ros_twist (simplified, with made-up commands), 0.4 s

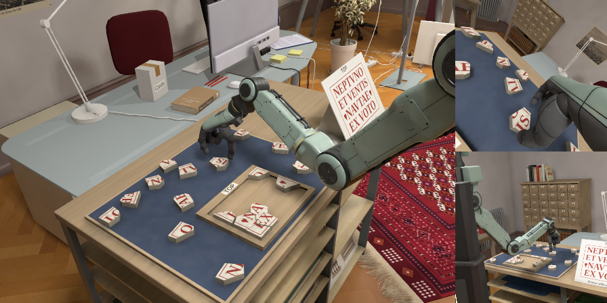R 659 -339 68, 0 0 -100, 99 -13 0, 45, tips 19 12 149, 20 99 150, 8 52 89, -13 48 79. Base. Camera 276 681 777, 27 -79 -55, -96 -29 -5

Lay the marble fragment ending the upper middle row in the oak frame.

twist: {linear: {x: 0.000, y: 0.000, z: -0.023}, angular: {x: 0.00, y: 0.00, z: -0.02}}
gripper: {position: 0.044}
thumb: {thumb_x: 0.000, thumb_y: 0.000, thumb_z: 0.000}
index: {index_x: 0.000, index_y: 0.000, index_z: 0.000}
middle: {middle_x: 0.000, middle_y: 0.000, middle_z: 0.000}
ring: {ring_x: 0.000, ring_y: 0.000, ring_z: 0.000}
cmd_vel: {linear: {x: 0.000, y: 0.000}, angular: {z: 0.000}}
